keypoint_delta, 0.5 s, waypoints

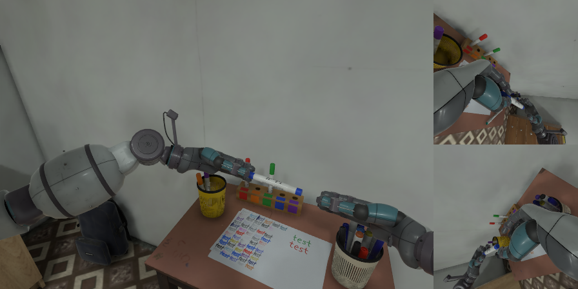R 228 346 406, -84 0 54, 44 58 69, 40, tips 22 28 153, 34 88 154, 9 88 154. L 63 338 515, 83 5 -55, -44 -55 -71, 5, tips 21 -44 153, 33 -67 154, 9 -72 154. Base. Camera 595, -1 45 89, 100 2 0

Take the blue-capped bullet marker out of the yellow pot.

R500501500497497498501503504t500500500i500500500m500500500 L503511492505491508500486500t499493498i500502500m499505498 B500500500
